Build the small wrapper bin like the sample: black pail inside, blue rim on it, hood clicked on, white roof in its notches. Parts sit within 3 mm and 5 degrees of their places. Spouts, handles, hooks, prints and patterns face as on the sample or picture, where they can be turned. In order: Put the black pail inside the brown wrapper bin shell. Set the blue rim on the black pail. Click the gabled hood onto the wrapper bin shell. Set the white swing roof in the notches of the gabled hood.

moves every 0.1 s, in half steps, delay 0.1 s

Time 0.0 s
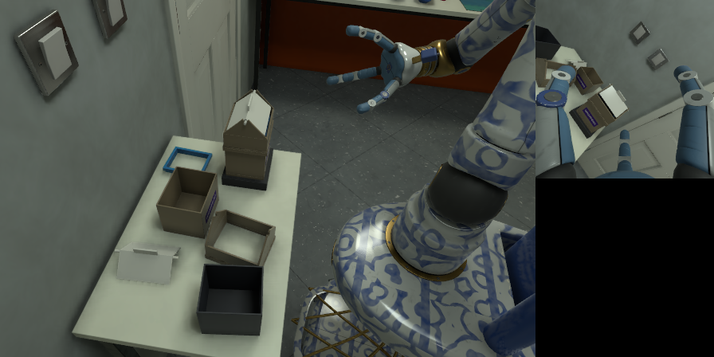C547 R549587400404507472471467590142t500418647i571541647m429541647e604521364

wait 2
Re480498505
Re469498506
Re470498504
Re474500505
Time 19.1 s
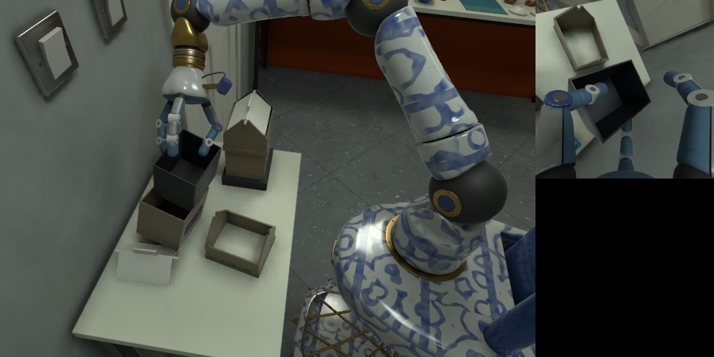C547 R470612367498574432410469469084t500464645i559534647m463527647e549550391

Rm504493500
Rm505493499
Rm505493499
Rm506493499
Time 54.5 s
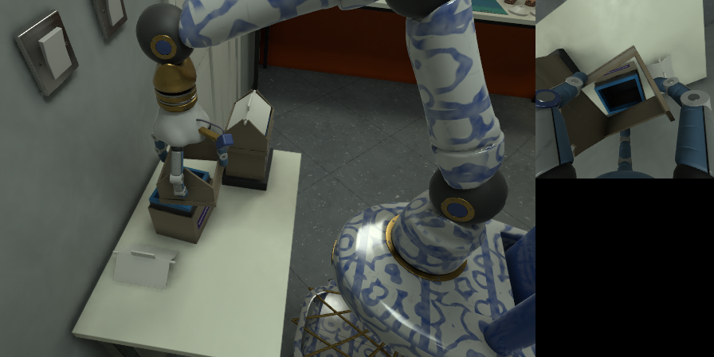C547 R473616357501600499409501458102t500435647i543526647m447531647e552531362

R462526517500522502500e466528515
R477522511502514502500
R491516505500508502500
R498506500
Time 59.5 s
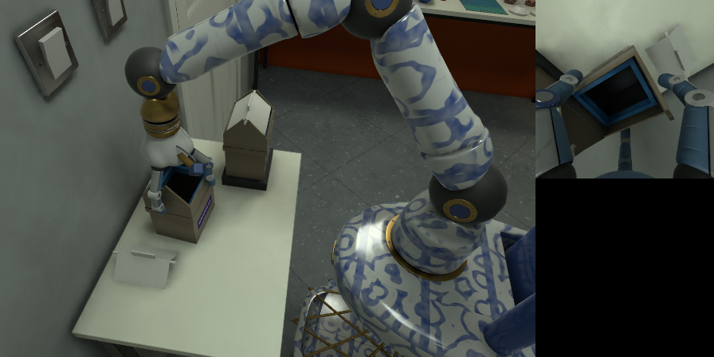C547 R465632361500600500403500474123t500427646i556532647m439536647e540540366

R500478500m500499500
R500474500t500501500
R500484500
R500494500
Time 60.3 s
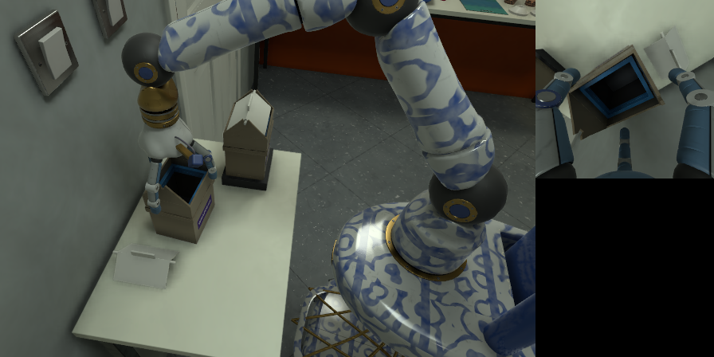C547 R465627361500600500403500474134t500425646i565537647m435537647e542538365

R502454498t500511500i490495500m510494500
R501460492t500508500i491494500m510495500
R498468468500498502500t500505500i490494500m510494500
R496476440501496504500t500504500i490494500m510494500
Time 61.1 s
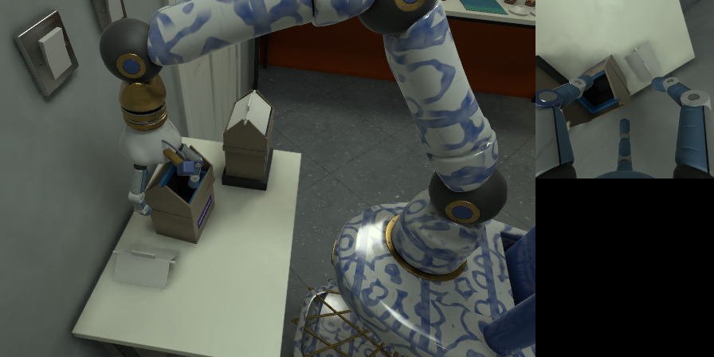C547 R462616344495600500404495471087t500444647i542525647m457525647e543535358

R462586459499492510500t500509500i489494500m511494500
R466596484499494510500t500510500i489494500m511494500
R474590501499494510500t500512500i489494500m511494500
R483576510499496508500t500512500i490494500m510494500
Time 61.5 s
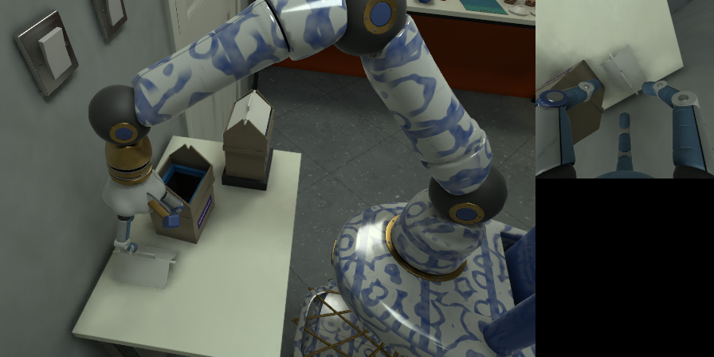C547 R454633334488599500407489466060t500455647i530517647m470517647e534542356

R491554511501496506500t500512500i495497500m505497500
R495536511501498504500t500512500i496498500m504498500
R499516506t500503499i495497498m505497498
Rt500510496i485491493m516491493
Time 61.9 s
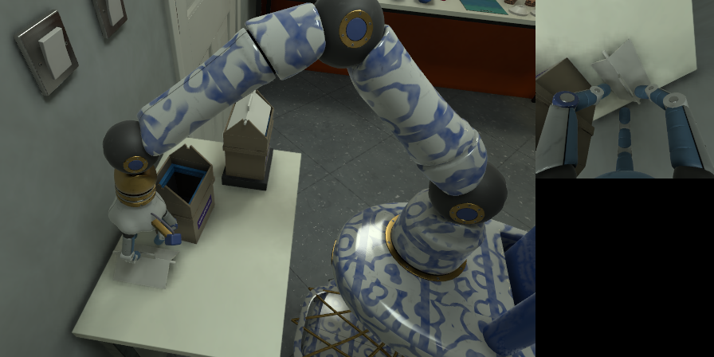C547 R451646336484599499408485463037t500470647i521512647m478513647e531546357

R500500500t500504500i501500500m500500499
Rt500507498i494496497m506496497
Rt500497502i507504503m492504503
Rt500499501
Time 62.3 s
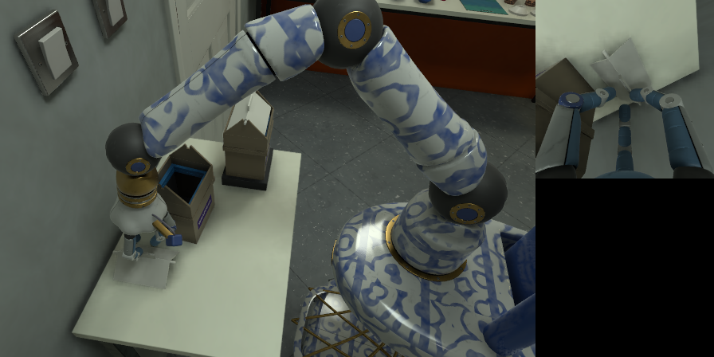C547 R451646336484599499408485463022t500478645i515508644m485508644e530546357

hold
Ri503502501
R500500500
R502508500
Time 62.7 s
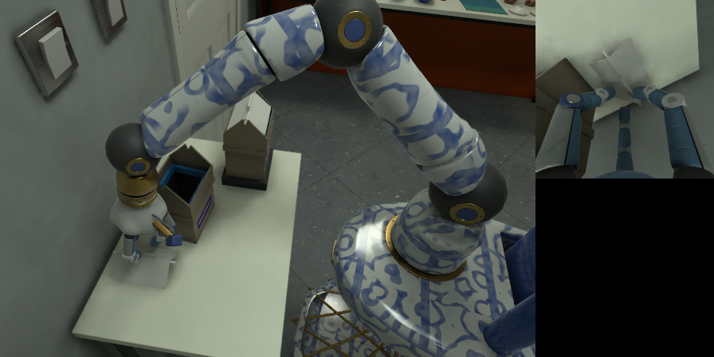C547 R451646336484599499408485463030t500476646i520511646m480511646e530546357

R504518499
R504520499
R502518500
R500516500
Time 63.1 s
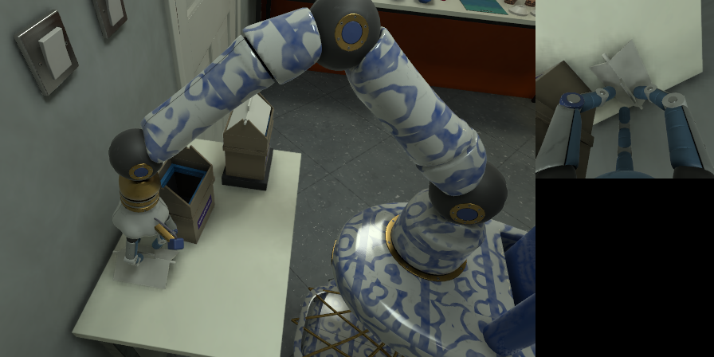C547 R452649336484599499408485463031t500476646i520511646m480511646e530547357

R500514502
R500508502
hold
hold
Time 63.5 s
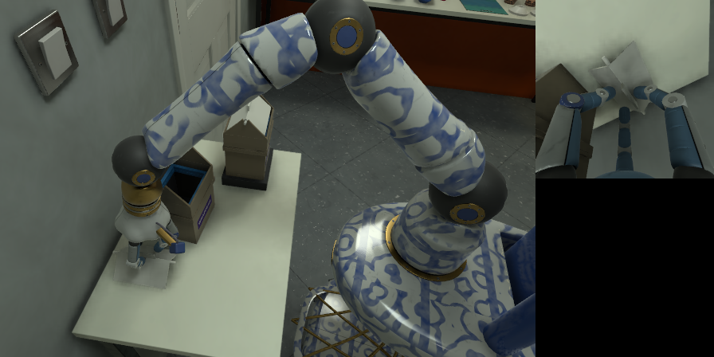C547 R452652336484599499408485463031t500476646i520511646m480511646e529548357

Rt500502500i498499500m502499500
Rt500504500i496498500m504498500
hold
Rt500504500i496498500m504498500
Rt500504500i496498500m504498500
Rt500504500i496498500m504498500
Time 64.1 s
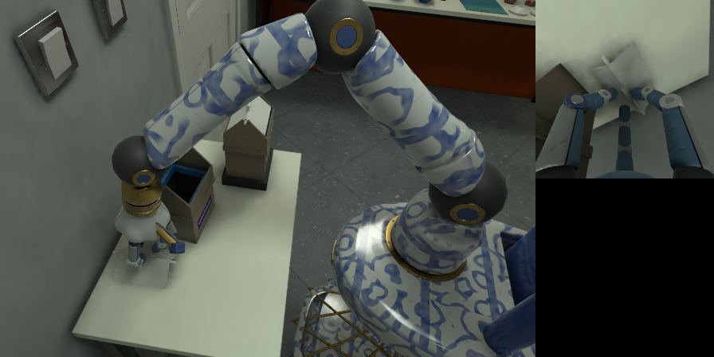C547 R452652336484599499408485463022t500481646i516509646m483509646e529548357

Rt500504500i496497500m504498500
Rt500504500i496497500m504498500
Rt500504500i495497500m504498500
Rt500504500i495497499m504498500
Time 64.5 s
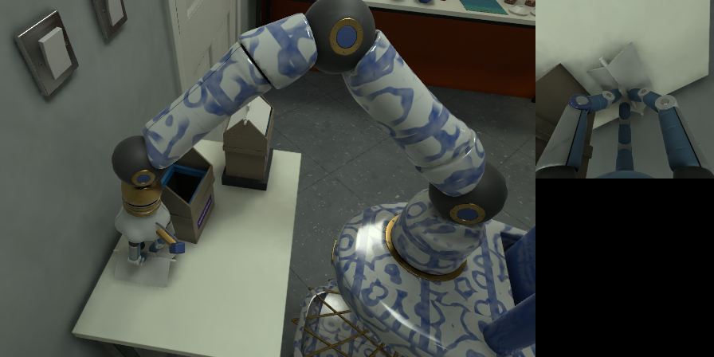C547 R452652336484599499408485463012t500486646i512507647m488507646e529548357

Rt500504500i497499499m504498500
Rt500504500i500500499m500500499
Rt500505500
Rt500505500m499500500
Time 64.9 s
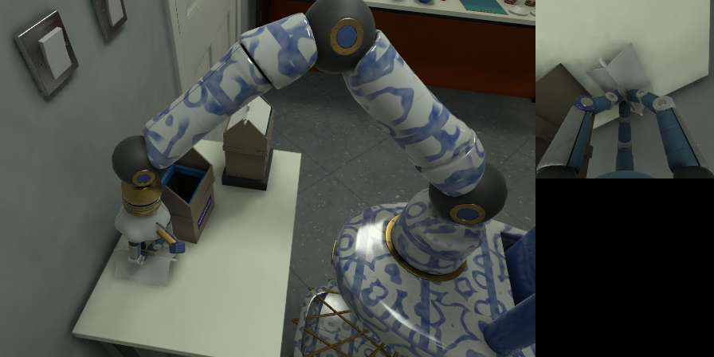C547 R452652336484599499408485463007t500490647i511507647m490506647e529548357

Rt500502499i497498499m502499500
Rt500504497i491494496m507496497
Rt500508495i486491492m512493493
Rt500510494i486490491m512493492
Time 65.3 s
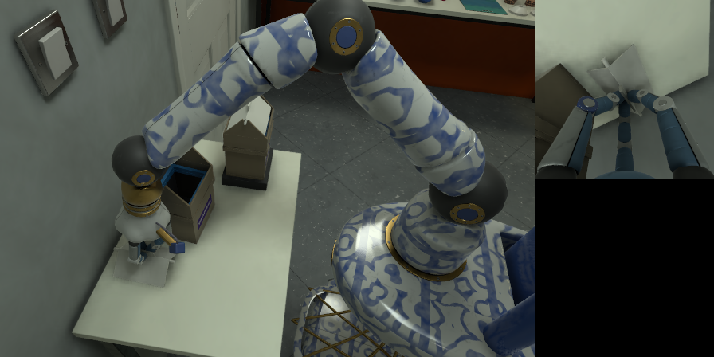C547 R452652336484599499408485463003t500492646i510507647m492504646e529548357

R500496500i486490491m512495493
R502478498500498500500
R504458497500494500500
R507436489500482500500m511496494
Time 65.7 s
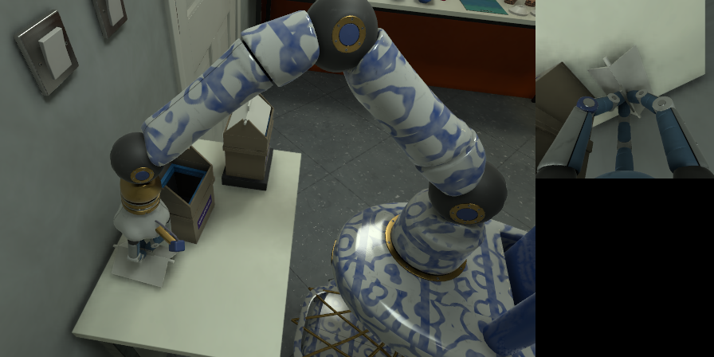C547 R452649336484599499409485462001t500493646i509506646m493503645e529547357

R511424480500470500500
R517420476500464500500
R519424477500464500500e530476514
R519430479500462500500
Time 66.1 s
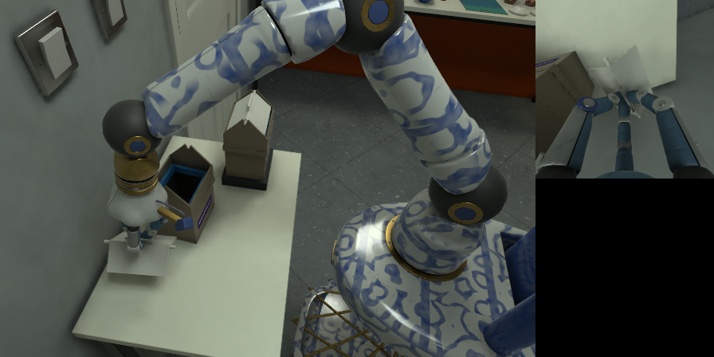C547 R455633331484599496419484443001t500493646i509506646m493503645e535541358

R520432483500462498500
R518434485500462498500i487489491m512497494
R517434492498462500500
R516436498498464500500
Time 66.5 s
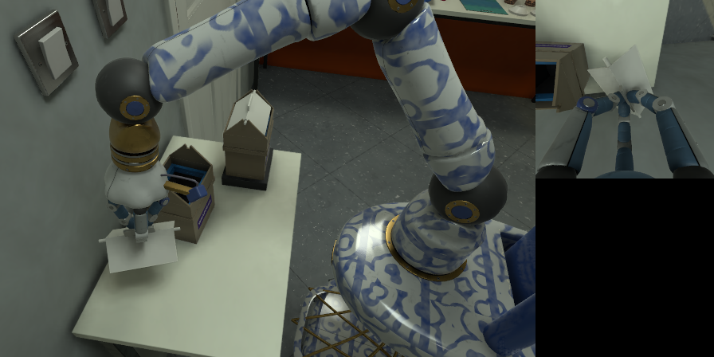C547 R459619328486599491439484423001t500493646i509506646m493503645e541537360

R517436506500464498500
R516440516500462498500
R514444528500462500500
R511450541500462500500
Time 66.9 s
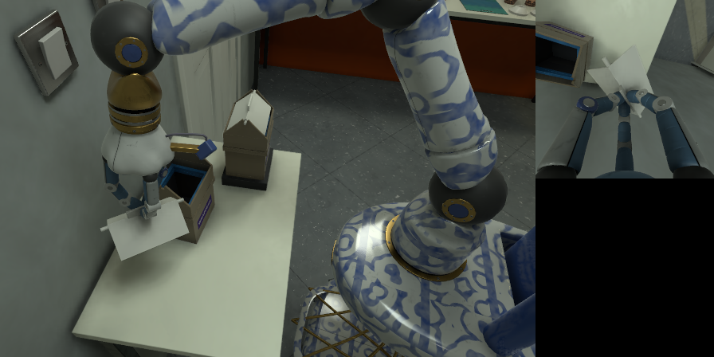C547 R462605330489599487462484409001t500493646i509506646m493503645e546535362

R509460551500462498500
R506474562500464498500
R503486568500464500500
R500496573500462500500
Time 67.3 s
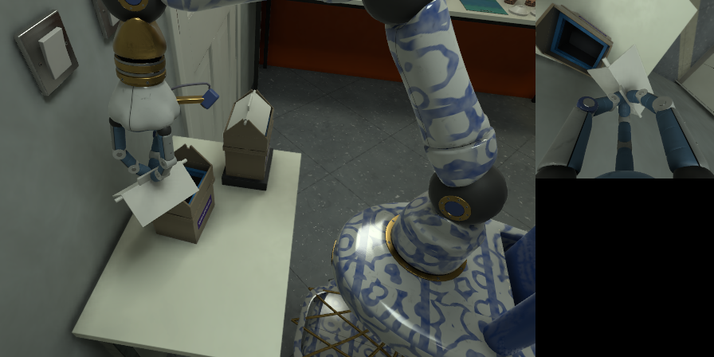C547 R464597342493599485489484402001t500493646i509506646m493503645e548535368

R498506575500462500500i487489491m512498494
R498518573500466500500e487530540
R497524569502468500500e487532538
R496526557502474500500
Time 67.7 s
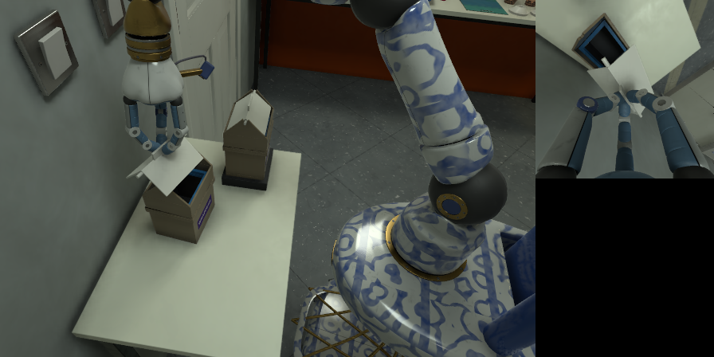C547 R464600357498598483516483403001t500493646i509506646m493504645e546540376

R498526543500480500500
R499532522
R499540508502496500500
R500536502
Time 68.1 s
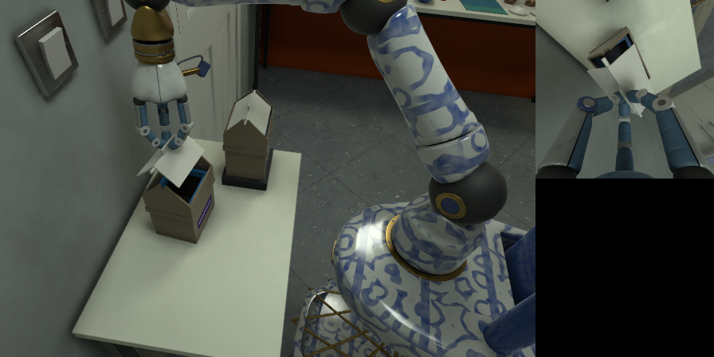C547 R464606365500598483527483405001t500493646i509506646m493504645e545545381

R500528500500500500500
R500516500i487488491m511499495
hold
hold
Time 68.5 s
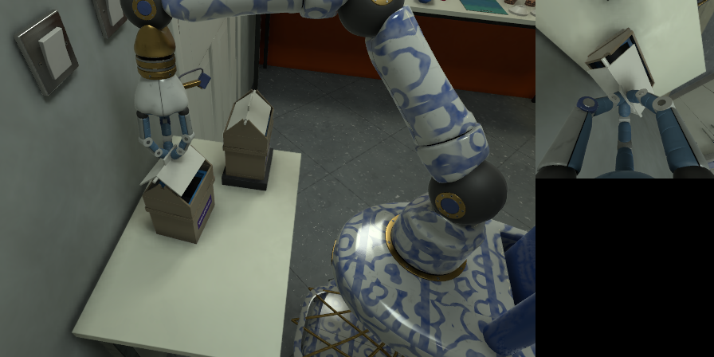C547 R464612365500599483528484405001t500493646i509506646m493504645e544546383

hold
hold
R504504501500496500500
R508510503502492502500
R506512503
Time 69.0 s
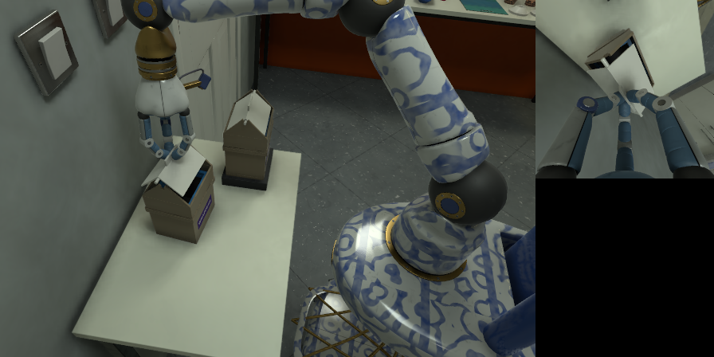C547 R464612365500599483530484406001t500493646i510506646m493504645e544546383

R504512501500496500500
R502514500500498500500
R502514500
R500512500
